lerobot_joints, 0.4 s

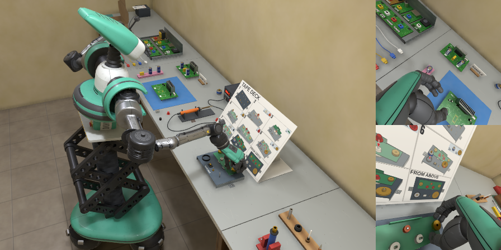R joints 93 102 -93 118 52 -63 68, 435 -511 49, -2 0 -100, 76 -65 -1, 29, tips 15 25 125, 24 68 125, 6 68 125, -10 41 61, -21 40 55. L joints 139 128 -101 128 93 -83 80, 364 425 199, 33 -72 -61, -53 -67 51, 32, tips 15 -24 124, 24 -70 125, 6 -70 125, -10 -40 66, -21 -39 60. Torso joints 191. Base. Camera -210 -1427 1096, 34 73 -60, 91 -41 2
{"right_j1.pos": 93.4, "right_j2.pos": 102.3, "right_j3.pos": -93.3, "right_j4.pos": 117.6, "right_j5.pos": 52.2, "right_j6.pos": -62.8, "right_j7.pos": 67.6, "right_grip.pos": 30, "right_thumb_x.pos": 15.3, "right_thumb_y.pos": 24.7, "right_thumb_z.pos": 124.7, "right_index_x.pos": 23.8, "right_index_y.pos": 68.4, "right_index_z.pos": 125.1, "right_middle_x.pos": 5.8, "right_middle_y.pos": 68.1, "right_middle_z.pos": 124.8, "right_ring_x.pos": -9.9, "right_ring_y.pos": 41.1, "right_ring_z.pos": 60.5, "right_little_x.pos": -21.5, "right_little_y.pos": 39.9, "right_little_z.pos": 54.6, "left_j1.pos": 138.7, "left_j2.pos": 127.7, "left_j3.pos": -100.5, "left_j4.pos": 127.7, "left_j5.pos": 93.4, "left_j6.pos": -83.2, "left_j7.pos": 80.3, "left_grip.pos": 33, "left_thumb_x.pos": 14.6, "left_thumb_y.pos": -23.6, "left_thumb_z.pos": 124.0, "left_index_x.pos": 23.8, "left_index_y.pos": -70.4, "left_index_z.pos": 125.4, "left_middle_x.pos": 6.2, "left_middle_y.pos": -70.4, "left_middle_z.pos": 125.4, "left_ring_x.pos": -9.9, "left_ring_y.pos": -40.2, "left_ring_z.pos": 66.2, "left_little_x.pos": -21.1, "left_little_y.pos": -39.3, "left_little_z.pos": 59.6, "t1.pos": 190.7, "forward.pos": 0.0, "left.pos": 0.0, "turn_left.pos": 0.0}

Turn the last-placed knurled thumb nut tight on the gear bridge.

{"right_j1.pos": 90.9, "right_j2.pos": 106.2, "right_j3.pos": -91.4, "right_j4.pos": 108.0, "right_j5.pos": 88.0, "right_j6.pos": -42.6, "right_j7.pos": 2.2, "right_grip.pos": 29, "right_thumb_x.pos": 15.3, "right_thumb_y.pos": 25.6, "right_thumb_z.pos": 123.6, "right_index_x.pos": 23.7, "right_index_y.pos": 68.8, "right_index_z.pos": 125.1, "right_middle_x.pos": 5.8, "right_middle_y.pos": 68.2, "right_middle_z.pos": 124.7, "right_ring_x.pos": -9.9, "right_ring_y.pos": 40.6, "right_ring_z.pos": 65.2, "right_little_x.pos": -21.4, "right_little_y.pos": 39.1, "right_little_z.pos": 59.2, "left_j1.pos": 138.7, "left_j2.pos": 127.6, "left_j3.pos": -100.6, "left_j4.pos": 127.7, "left_j5.pos": 93.4, "left_j6.pos": -83.1, "left_j7.pos": 80.4, "left_grip.pos": 33, "left_thumb_x.pos": 14.8, "left_thumb_y.pos": -23.0, "left_thumb_z.pos": 123.9, "left_index_x.pos": 23.8, "left_index_y.pos": -70.7, "left_index_z.pos": 125.4, "left_middle_x.pos": 6.2, "left_middle_y.pos": -69.6, "left_middle_z.pos": 125.4, "left_ring_x.pos": -9.9, "left_ring_y.pos": -40.3, "left_ring_z.pos": 65.6, "left_little_x.pos": -21.5, "left_little_y.pos": -39.2, "left_little_z.pos": 59.1, "t1.pos": 190.9, "forward.pos": 0.0, "left.pos": 0.0, "turn_left.pos": 0.0}
